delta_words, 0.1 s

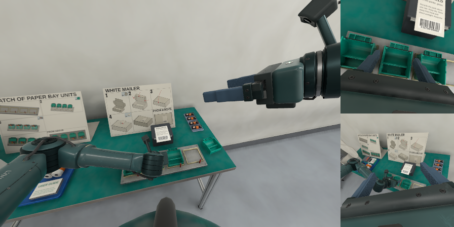R 121 109 244, -65 44 62, 71 5 70, 110. L -79 488 312, -13 79 60, 98 0 20, 83. Base. Camera 547, 0 59 81, 100 0 0

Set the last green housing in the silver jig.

R right 13 down 39 away 19 tipnear 3 cw 2 tipright 3 L left 19 up 33 tipaway 1 B500500500
